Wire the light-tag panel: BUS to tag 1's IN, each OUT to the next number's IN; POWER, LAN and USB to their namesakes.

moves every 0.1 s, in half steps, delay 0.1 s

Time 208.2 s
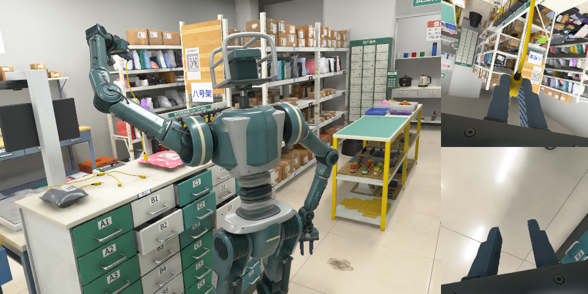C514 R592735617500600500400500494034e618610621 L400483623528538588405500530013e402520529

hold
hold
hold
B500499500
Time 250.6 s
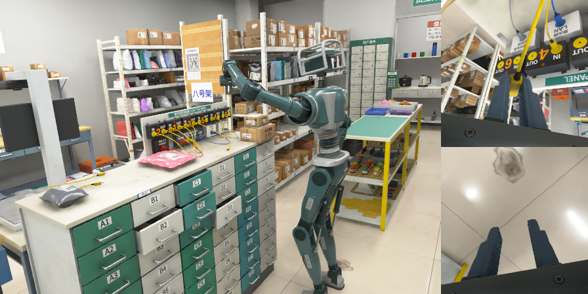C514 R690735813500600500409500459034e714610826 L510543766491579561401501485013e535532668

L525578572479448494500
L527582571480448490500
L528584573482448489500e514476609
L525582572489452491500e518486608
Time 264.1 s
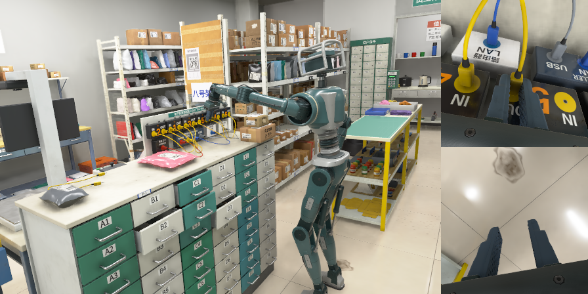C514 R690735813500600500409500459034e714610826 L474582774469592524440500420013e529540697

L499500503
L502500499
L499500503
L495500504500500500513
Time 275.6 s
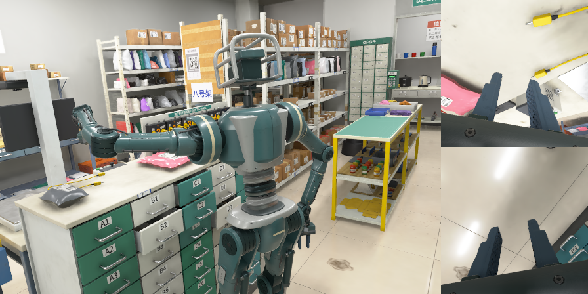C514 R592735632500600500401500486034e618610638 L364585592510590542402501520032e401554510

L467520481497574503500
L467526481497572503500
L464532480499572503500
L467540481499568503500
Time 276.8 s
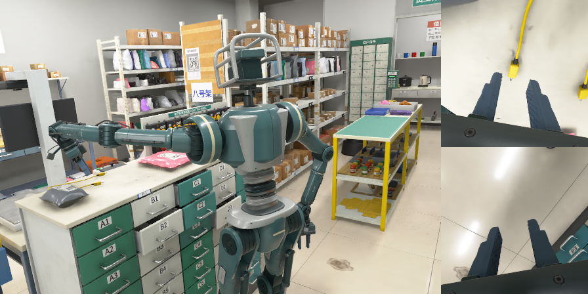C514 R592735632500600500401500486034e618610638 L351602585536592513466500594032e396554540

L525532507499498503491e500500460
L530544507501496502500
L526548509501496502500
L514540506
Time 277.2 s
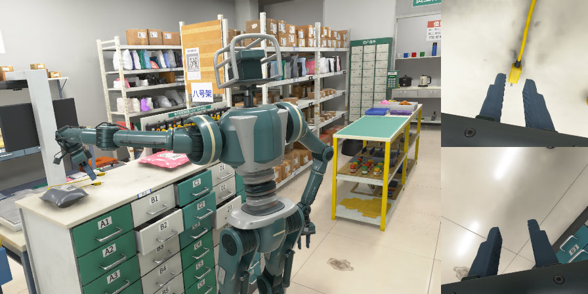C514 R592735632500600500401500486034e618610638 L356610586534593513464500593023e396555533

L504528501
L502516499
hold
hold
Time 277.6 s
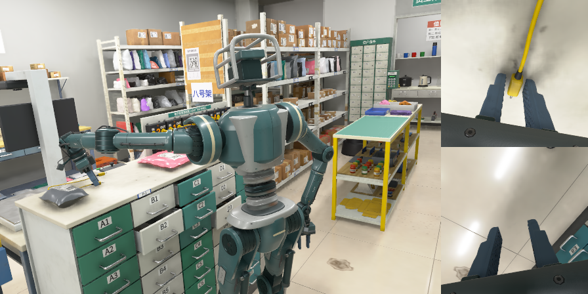C514 R592735632500600500401500486034e618610638 L357615586534593513464500593023e396557531

L498498501500500500477
hold
L500500500
hold
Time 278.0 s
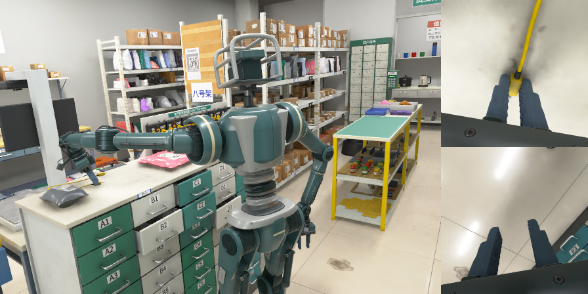C514 R592735632500600500401500486034e618610638 L357615587534593513464500593013e396557532

hold
hold
hold
L500492500
L499480498500498500500
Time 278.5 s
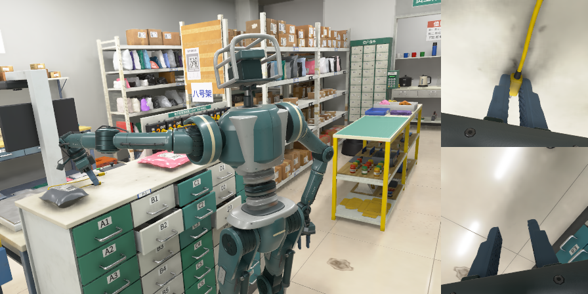C514 R592735632500600500401500486034e618610638 L357615586534593513464500593013e396557531

L501464497500492500500
L503452495499488498500
L502444493499480498500
L501440491501474497500e506476473
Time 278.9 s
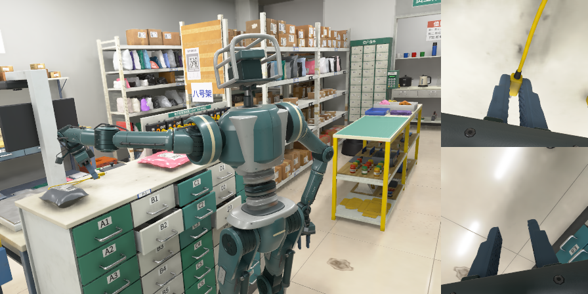C514 R592735632500600500401500486034e618610638 L357606586533593516457500590013e396555529

L501432491503472497500e506476473
L502420493503472497500
L507406496506472494500
L510392499511470488500
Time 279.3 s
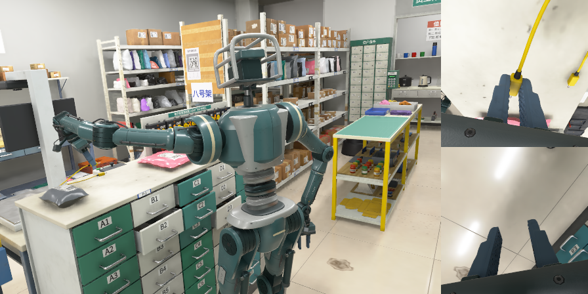C514 R592735632500600500401500486034e618610638 L358589584531592525439499579013e398551523

L515382500518468484500
L516378503522466483500
L516378503522466483500e512476479
L519378507522466483500
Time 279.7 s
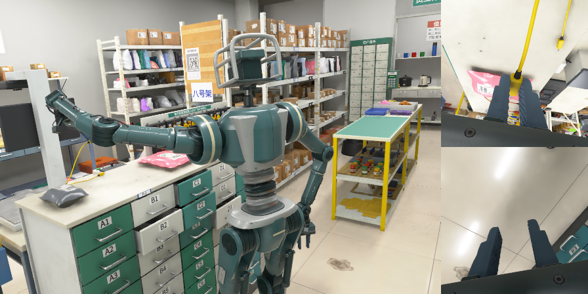C514 R592735632500600500401500486034e618610638 L361563584533583546421498561013e399547519

L525380511524472482500
L531384517526480483500
L537382524529484485500
L540382527531488484500e508478498
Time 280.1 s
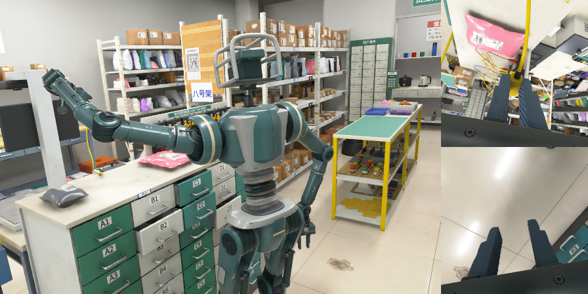C514 R592735632500600500401500486034e618610638 L367536587532568566410499544013e401542516

L543382528531490484500e508474499
L543382528529492486500e511476501
L545388528526492490500
L545394528520494491500
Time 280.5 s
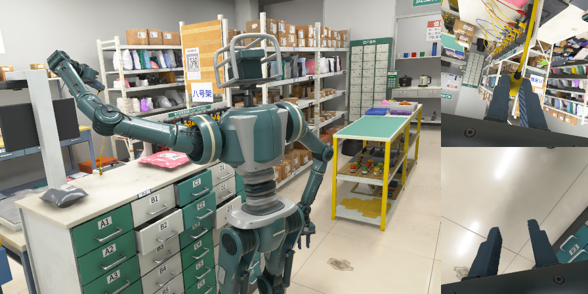C514 R592735632500600500401500486034e618610638 L376510593533547582407500537013e403537516

L542408526515496495500
L537422524511496496500
L531436519510496497500
L526444515510496497500e513474506
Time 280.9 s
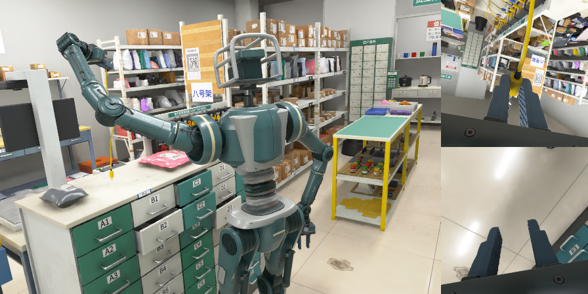C514 R592735632500600500401500486034e618610638 L386491598532537587406500534013e405530520

L523450514508496498500
L523452514506498498500
L518464511506498498500
L511478507
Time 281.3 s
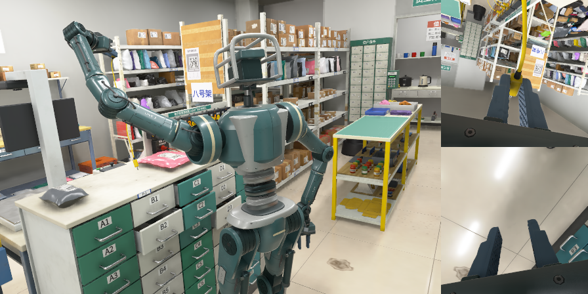C514 R592735632500600500401500486034e618610638 L391480601530532590405500532013e408524523

L505490503
hold
L500500500
hold
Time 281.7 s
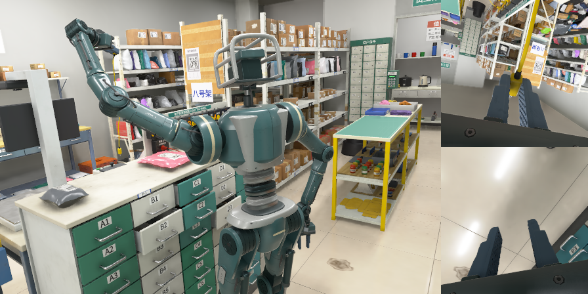C514 R592735632500600500401500486034e618610638 L392478602530531590405500531013e408523524

hold
hold
hold
hold
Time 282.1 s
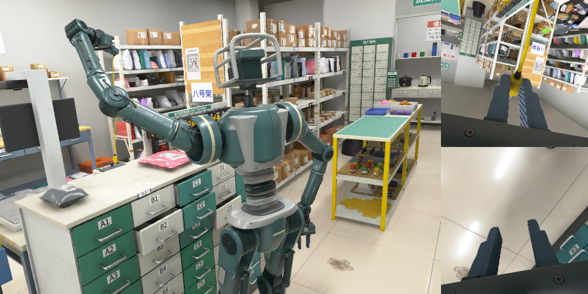C514 R592735632500600500401500486034e618610638 L392478602530531590405500531013e408523524

hold
hold
hold
hold
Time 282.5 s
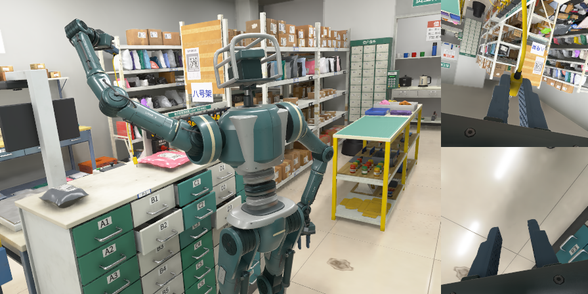C514 R592735632500600500401500486034e618610638 L392478602530531590405500531013e408523524

hold
B501498500
B501496501
B501494501
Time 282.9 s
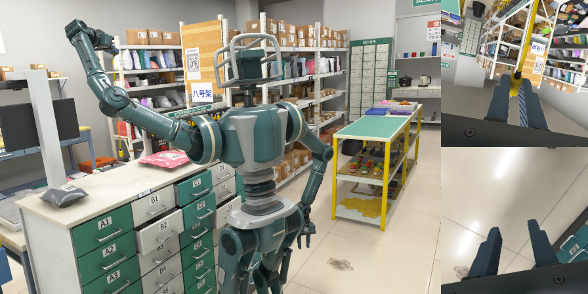C514 R592735632500600500401500486034e618610638 L392478602530531590405500531013e408523524

B502492501
B502490501
B503488502
B503487502
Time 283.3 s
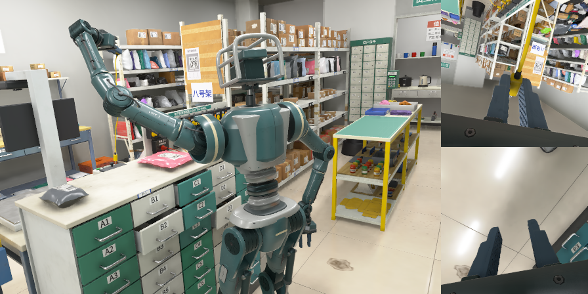C514 R595735635500600500401500486034e620610641 L395478604529531591405500531013e411523526

B504485502
B504483502
B504481503
B505479503
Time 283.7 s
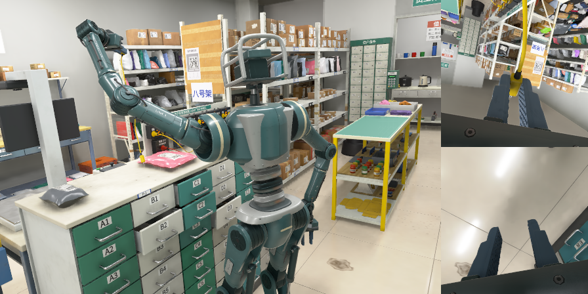C514 R599735641500600500401500485034e624610647 L399478609529531591405500530013e416523531

B505478503
B505476503
B506475504
B507473504
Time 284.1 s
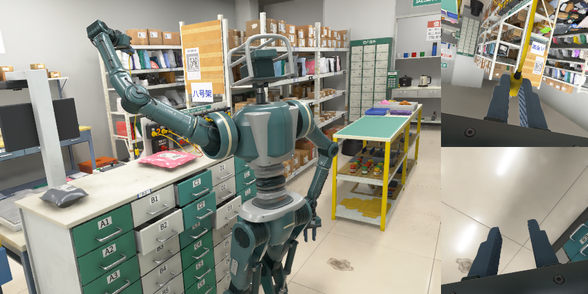C514 R605735650500600500401500484034e630610655 L406478615528531591404500529013e423523537

B507472504
B507470504
B507469505
B507468505
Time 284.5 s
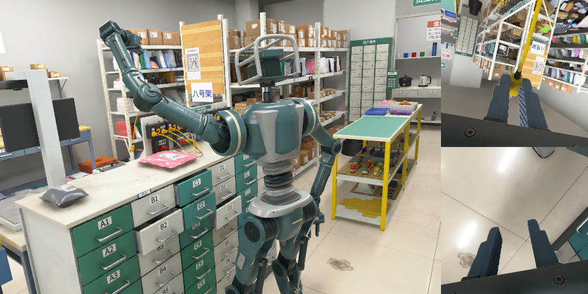C514 R613735660500600500402500483034e638610666 L414478623527531591404500528013e432523545

B508467505
B508466504
B508465505
B508464505
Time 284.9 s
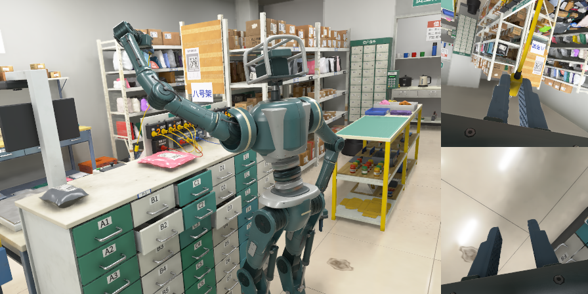C514 R622735673500600500402500481034e646610679 L423478633525531592404500527013e442523555

B509464505
B509463505
B509462506
B509461506
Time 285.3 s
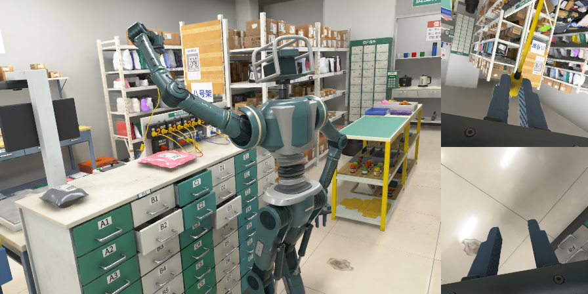C514 R631735687500600500402500480034e656610693 L433478644524531592403500525013e454523566

B509461505
B510461505
B510461506
B509460506
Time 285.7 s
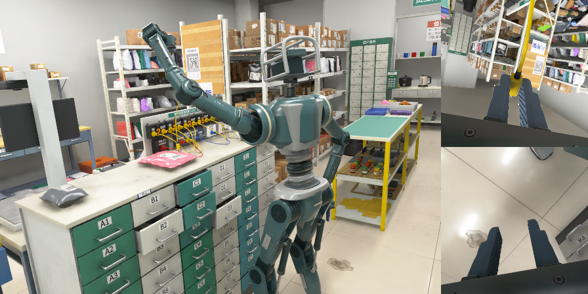C514 R641735702500600500402500478034e665610708 L444478656522531593403500523013e466523578

B509460506
B509460506
B510461506
B510461505
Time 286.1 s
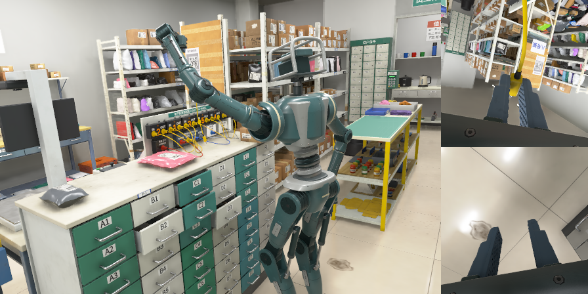C514 R651735718500600500403500476034e675610724 L455478667520531593402500522013e478523590

B509461505
B509461505
B509462506
B509463506
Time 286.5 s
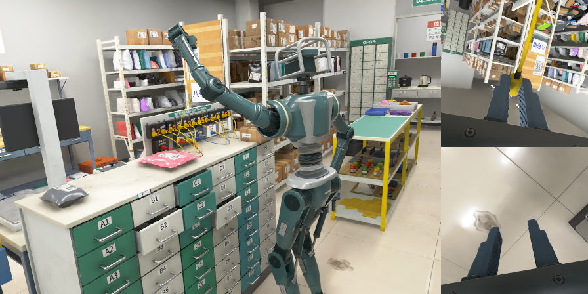C514 R660735733500600500403500474034e684610740 L465478679519531593402500520013e489523603

B508464505
B508464505
B508465505
B508466505
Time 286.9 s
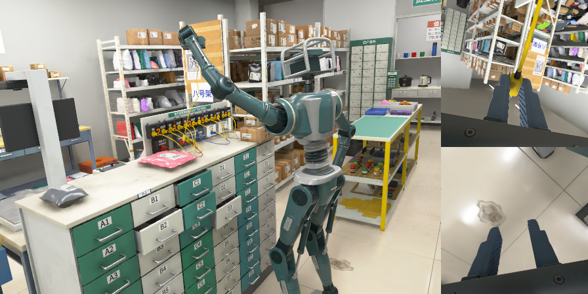C514 R669735748500600500404500473034e692610755 L474478690517531594402500518013e500523615

B508467505
B508468504
B507469504
B507471504
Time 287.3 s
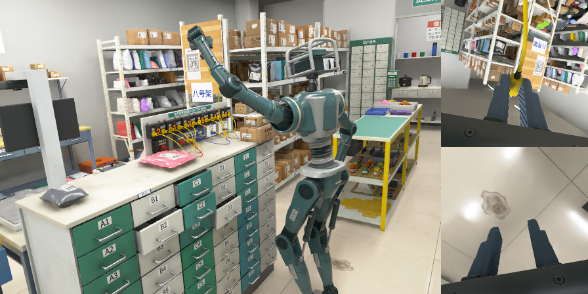C514 R676735761500600500404500472034e700610769 L482478701516531594401500517013e509523625

B507472504
B506473504
B506475504
B505477503
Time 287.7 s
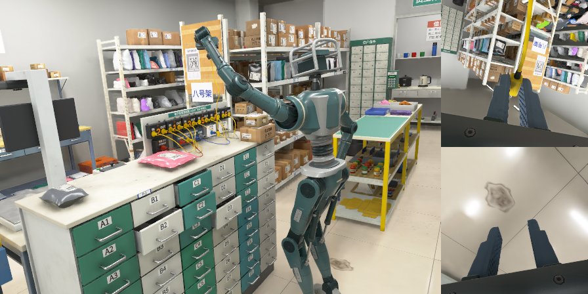C514 R682735772500600500405500470034e706610781 L489478710515531594401500516013e517523635

B505478503
B505480503
B505482503
B504483502
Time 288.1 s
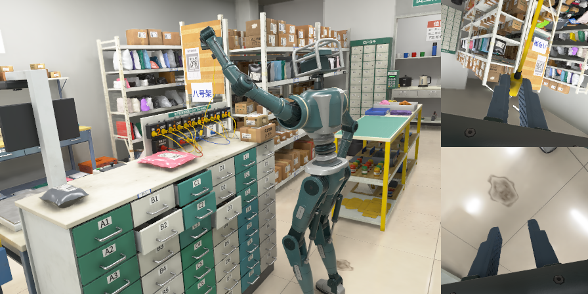C514 R686735781500600500405500469034e711610790 L494478717514531594401500515013e523523642

B503485502
B503487502
B503489502
B502491501
